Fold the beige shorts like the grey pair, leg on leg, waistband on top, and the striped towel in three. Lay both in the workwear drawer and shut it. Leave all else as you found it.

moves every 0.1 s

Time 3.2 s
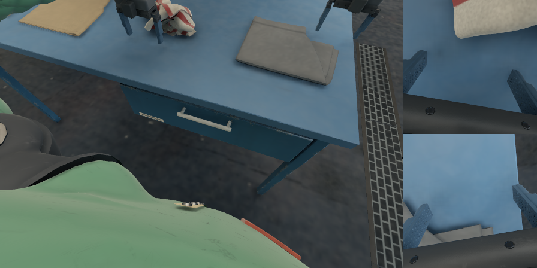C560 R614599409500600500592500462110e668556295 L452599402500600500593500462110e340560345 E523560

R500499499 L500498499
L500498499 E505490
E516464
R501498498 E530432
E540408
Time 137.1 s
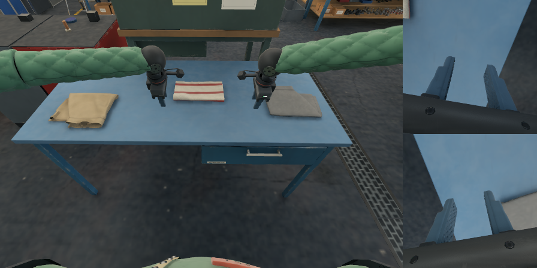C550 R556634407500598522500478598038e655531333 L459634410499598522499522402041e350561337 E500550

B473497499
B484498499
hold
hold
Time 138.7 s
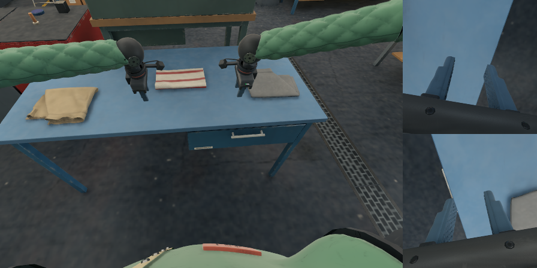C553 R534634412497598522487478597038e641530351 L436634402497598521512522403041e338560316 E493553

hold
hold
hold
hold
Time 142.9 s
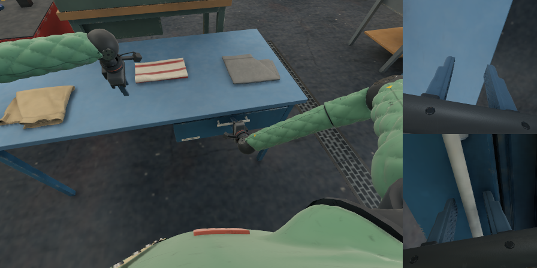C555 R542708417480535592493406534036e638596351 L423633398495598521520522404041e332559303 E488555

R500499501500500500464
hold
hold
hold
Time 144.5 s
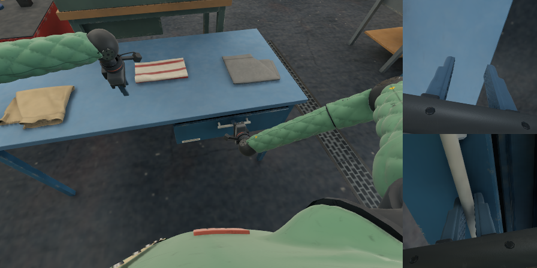C555 R543707414480535592493406534013e640596349 L423633397495598521520522404041e332559303 E488555

R501499491
hold
hold
hold
R500499495
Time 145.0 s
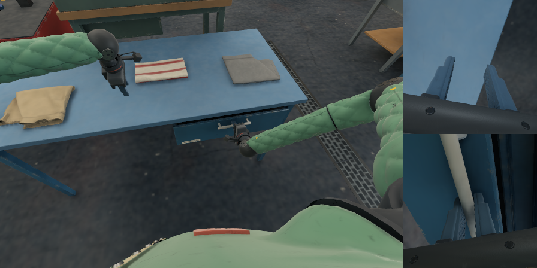C555 R543707413480535591493406534013e640596349 L423633398495598521520522404041e332559303 E488555

R501499491
R502499486
R503499481
R504499478
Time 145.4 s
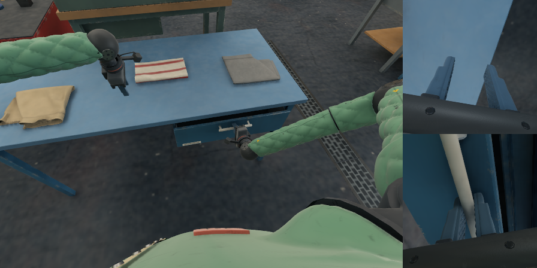C555 R544707408480535591493406534013e642597347 L423633397495598521520522404041e332559303 E488555

R504499475
R505499474
R505499473
R505499474
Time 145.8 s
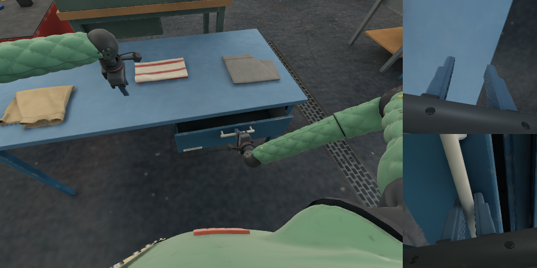C555 R546707398480535592493406534013e645598343 L423633397495598521520522404041e332559303 E488555

R505499474
R505499474
R505499473
R505499474
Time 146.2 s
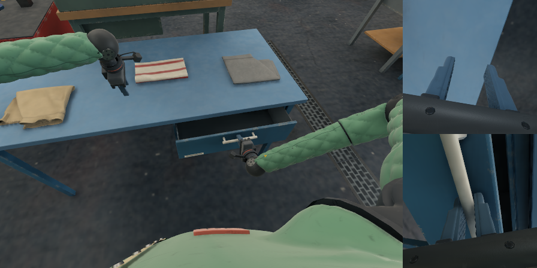C555 R548707389480535592493406534013e649599339 L423633398495598521520522404041e332559303 E488555

R505499475
R505499474
R505499474
R505499474
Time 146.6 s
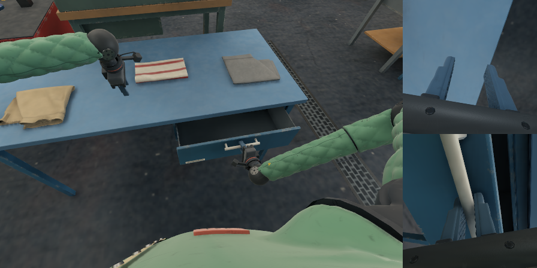C555 R550707379480535592493406534013e652601336 L423633398495598521520522404041e332559303 E488555

R505499474
R505499474
R505500474
R506500474
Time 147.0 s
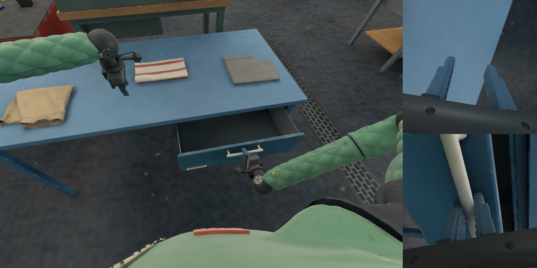C555 R552707369480535592493406534013e654602332 L423633398495598521520522404041e332559304 E488555

R506500474
R506500474
R506500475
R505500476
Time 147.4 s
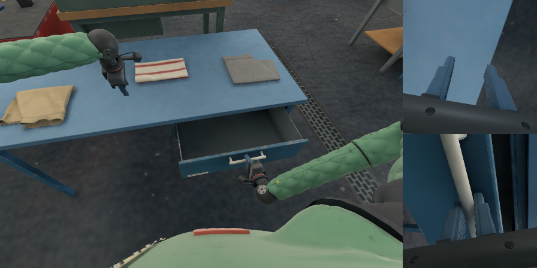C555 R554707360480535592493406534013e657604328 L423633398495598521520522404041e332560304 E488555

R505500478
R504500482
R504500485
R503500490
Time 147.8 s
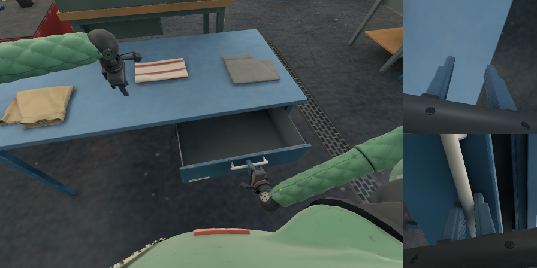C555 R556707354480535592493406534013e658605325 L423633398495598521520522404041e332560304 E488555

R502500494
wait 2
R501499497
R502499494
R502499492
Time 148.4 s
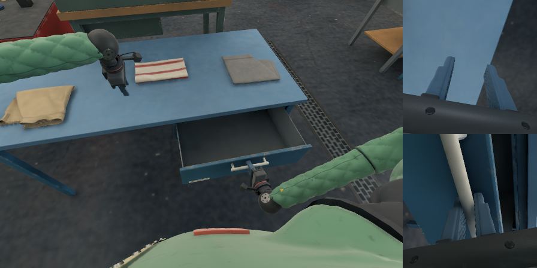C555 R556707352479535591493406534013e659605324 L423633398495598521520522404041e332560304 E488555

R503499491
R503499491
R503499492
R502499492e497501502
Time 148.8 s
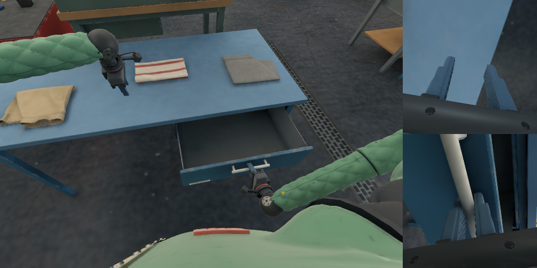C555 R557707350479535591493406534013e659606324 L423633398495598521520522404041e332560304 E488555

R502499492
R502499492
R502499492
R503499491e502503495
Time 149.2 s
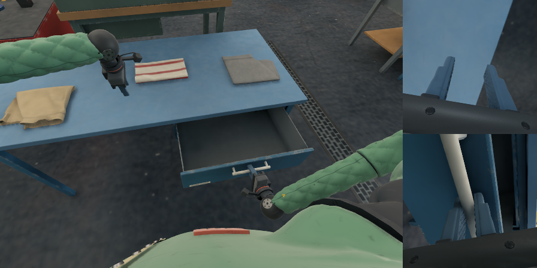C555 R557708347479535591493406534013e659606323 L423633398495598521520522404041e332560304 E488555

R503499491e503503494
R503499491e502504494
R502499492e502504493
R502499492
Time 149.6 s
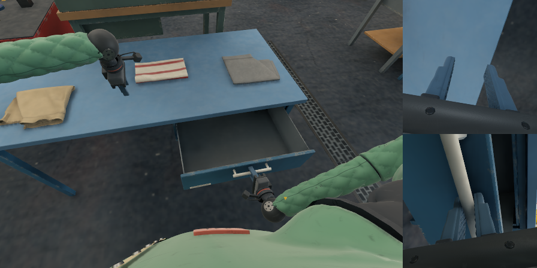C555 R557707345480535591493406534013e661607320 L423633398495598521520522404041e332560304 E488555

R502499491
R503499491
R502499492
R502499492
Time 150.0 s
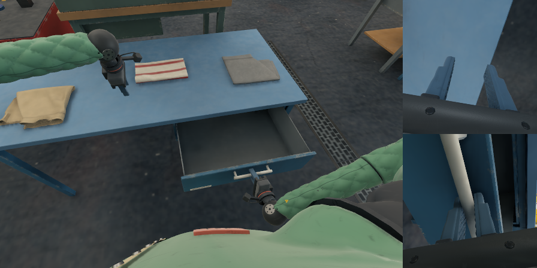C555 R558708342480535591493406534013e661608319 L423633398495598521520522404041e332560304 E488555

R502499492
R503499491
R503499492
R503499491
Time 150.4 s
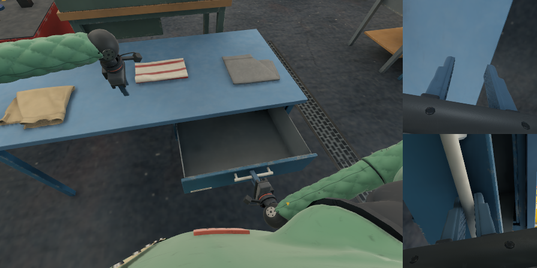C555 R559708340479535591493406534013e662608318 L423633398495598521520522404041e332560304 E488555

R502499492
R502499491
R502499492
R503499491
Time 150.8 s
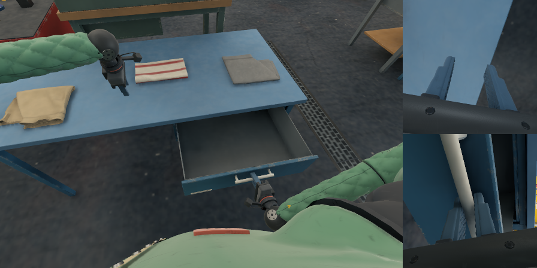C555 R559708338479535591493406534013e662608317 L423633398495598521520522404041e332560304 E488555

R503499492
R503499492
R502499492
R503499491
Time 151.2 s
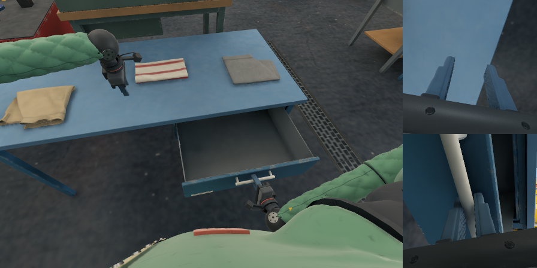C555 R560708335479535591493406534013e663609316 L423633398495598521520522404041e332560304 E488555

R503499491
R503499491
R503499491
R503499491
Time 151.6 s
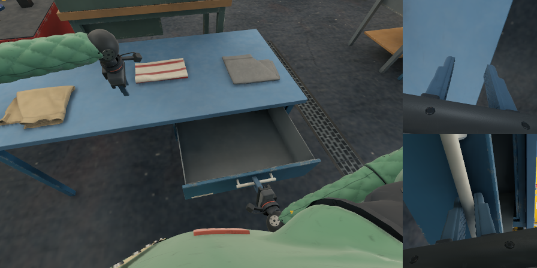C555 R560708333479535591493406534013e663609315 L423633398495598521520522404041e332560304 E488555

R502499492
R502499492
R502499492
R503499491
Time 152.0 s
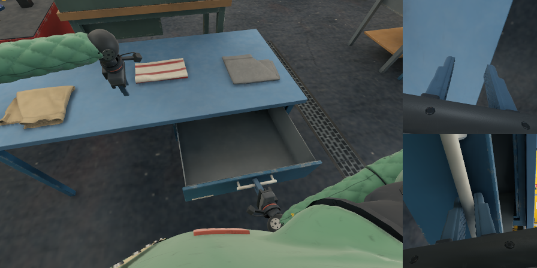C555 R560708330479535591493406534013e663610314 L423633398495598521520522404041e332560304 E488555

R503499491
R503499492
R503499492
R503499492
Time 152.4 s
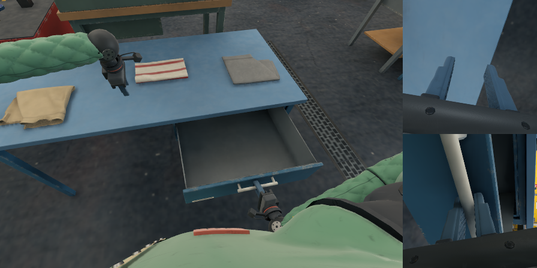C555 R561708328479535591493406534013e664610313 L423633398495598521520522404041e332560304 E488555

R503499491
R502499492
R502499492e497502502
R502499492
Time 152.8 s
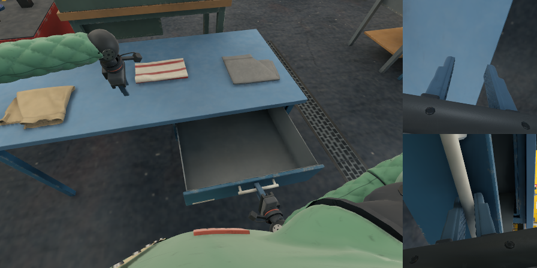C555 R562708325479535591493406534013e663611313 L423633398495598521520522404041e332560304 E488555

R502499492
R503499492
R503499491
R503499491
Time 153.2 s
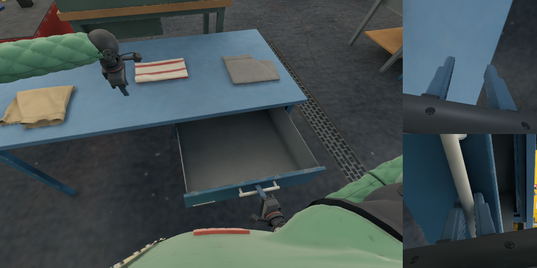C555 R562708323479535591493406534013e664611312 L423633398495598521520522404041e332560304 E488555

R503499491e502502494
R502499492e502503492
R503499492e502502493
R503499492e502502494
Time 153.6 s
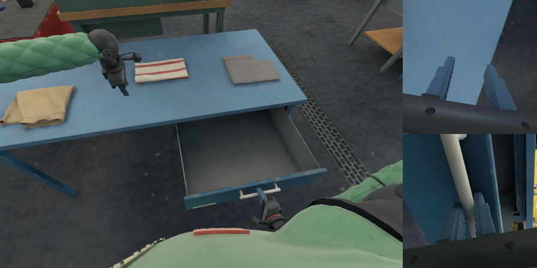C555 R563708321479535591493406534013e665612310 L423633398495598521520522404041e332560304 E488555

R503499491e502502494
R502499493e501502495
hold
hold
